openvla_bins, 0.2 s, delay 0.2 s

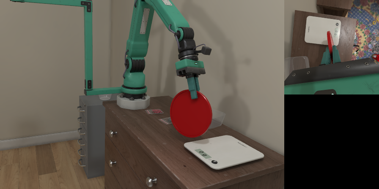R 184 3 837, 15 98 -12, -70 3 -71, 8. Camera 408, 5 -96 -27

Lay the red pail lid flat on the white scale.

152 140 128 82 80 126 0
